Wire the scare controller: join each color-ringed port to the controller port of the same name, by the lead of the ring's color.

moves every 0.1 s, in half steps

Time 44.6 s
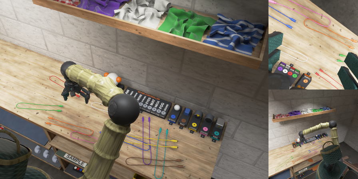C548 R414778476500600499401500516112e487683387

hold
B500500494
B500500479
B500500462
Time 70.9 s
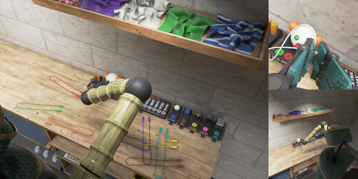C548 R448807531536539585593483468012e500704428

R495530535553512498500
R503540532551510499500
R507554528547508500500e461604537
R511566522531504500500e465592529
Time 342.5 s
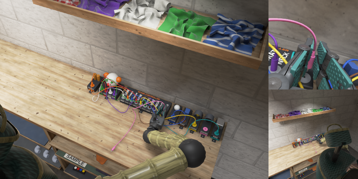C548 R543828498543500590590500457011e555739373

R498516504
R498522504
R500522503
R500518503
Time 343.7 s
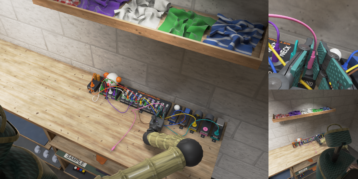C548 R543835499543500590590500457011e554743376

R500506503
R500512503
R500518503
R501522502
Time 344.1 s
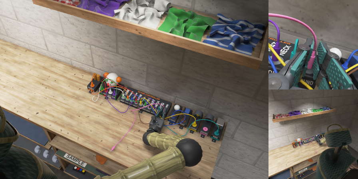C548 R543836499543500590590500457011e554744377

R501524502e495506512
R501524502
hold
hold
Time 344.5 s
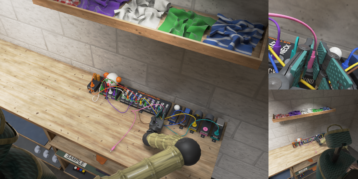C548 R543836499543498590590500457011e553745379

hold
R501518502
R501510502
R500504503
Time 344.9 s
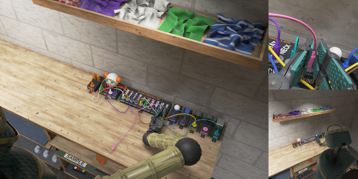C548 R543836499543499590590500457011e553744378

R500498503
R500496503
hold
hold
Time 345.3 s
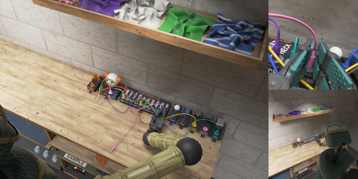C548 R543836499543501590590500457011e553744378

R498496501500500500511
hold
hold
R500500500
R498500494
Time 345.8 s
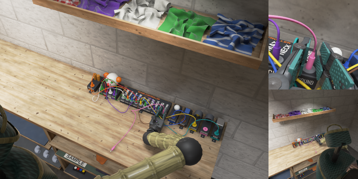C548 R543836499543501590590500457023e553743378

R493498485
R483492470498500501500
R473484452495500504500
R463468442488500510500
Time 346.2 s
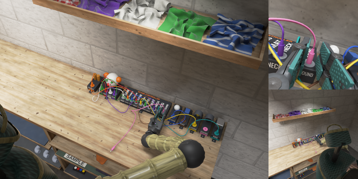C548 R540834492543503590590501457023e556741373

R456448440474500519500
R443438443465500524500
R429444442461500525500e508412444
R420460444458500524500e496410470
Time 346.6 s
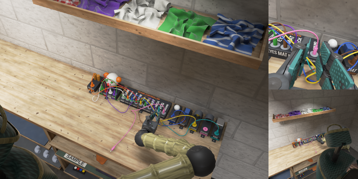C548 R528823479540530586590505456023e560725358

R416468445454502523500e485406489
R411478446451502519500e472404513
R409482446450504518500e460398533
R409488446450506518500e447396549
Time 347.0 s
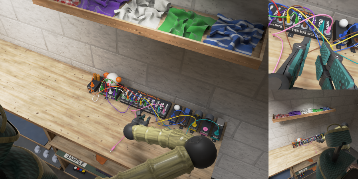C548 R509818467534563569589502454023e554705360

R407492447449506516500e437398559
R406498446449506516500e431406567
R404502447450508515500e428420573
R403508448452508517500
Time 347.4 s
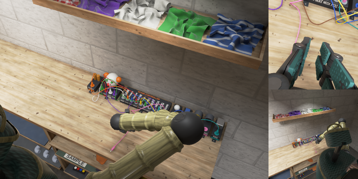C548 R490817454528587540586495450023e541686373

R404512450454508517500
R405520451458508519500
R406528453464510522500
R414536459471510524500
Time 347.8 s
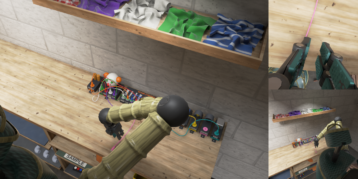C548 R467822442515599507584491446023e530684388

R431544466482506525500
R452544477491504523500
R474534488494502518500
R489522496499502511500
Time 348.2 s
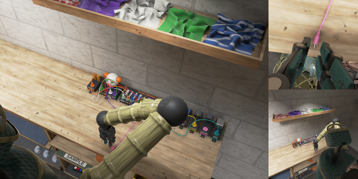C548 R458830438502600500583498445023e532691391

hold
hold
hold
R498500501498500501500
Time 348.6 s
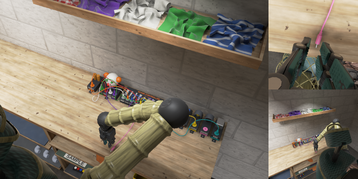C548 R458831437500600501583500444023e533692390

hold
R500500500
R503504500
R508512504
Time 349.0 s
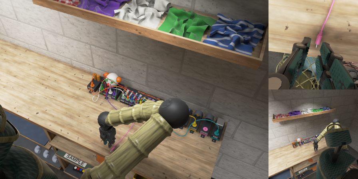C548 R458831438500600500583500444023e534693390

R516528510
R527546517
R528560518
R523564515502500499500
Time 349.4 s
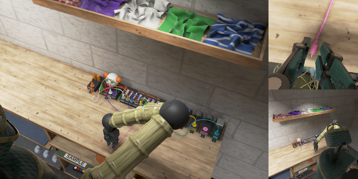C548 R463841441500600500583500444023e535699393

R514556507
R504538502e501530514
R497520500
hold
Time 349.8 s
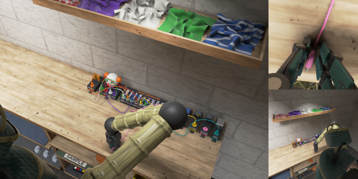C548 R465850442500600500583500444023e535705396

R500504500
R500504500500500500477
hold
hold
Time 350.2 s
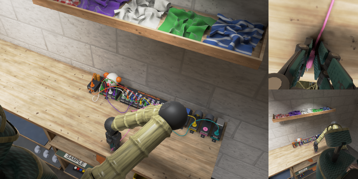C548 R465850442500600499583500444012e535705396

hold
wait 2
R498492501
R498476501
R501448502502500496500
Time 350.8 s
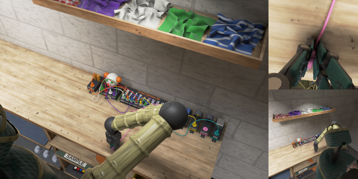C548 R465848442500600500583500444012e535704395

R507424499500500490500
R521408501502502483500
R537404501504502476500
R557410503507502474500
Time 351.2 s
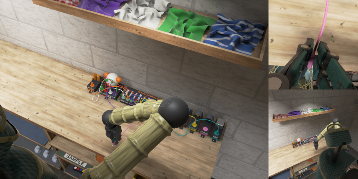C548 R470829442511599502582492443012e533688388

R573418504510502474500
R585430505512502474500
R593438506518504475500e514462432
R599448507522504477500
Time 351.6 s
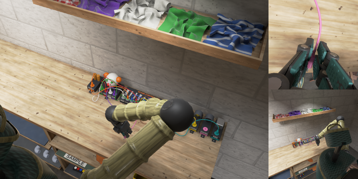C548 R487813443529595512579483441012e534677375

R603456506525504477500
R606462509528504477500
R606466509529504479500
R607472510532504479500
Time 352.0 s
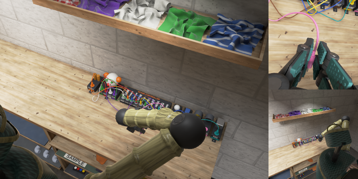C548 R510805445544585529575484435012e541676358

R609476509532504479500
R611480509533504478500
R611484512535504479500
R608488512535502479500
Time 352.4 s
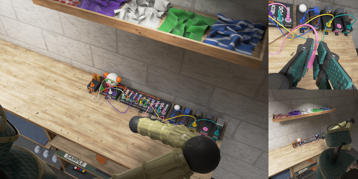C548 R534800448556568547571490430012e550685341

R610492513535502479500
R611496512533500480500
R611498512532498479500
R610502513532498479500e530578449
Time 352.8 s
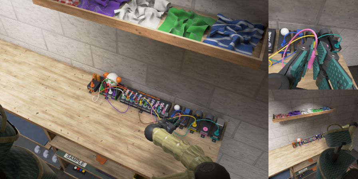C548 R558799451564546561570498429012e559701327

R608506517530496480500e525574458
R606512519527492483500e520574465
R605516520524490482500e517570473
R603520521523488481500e514566486
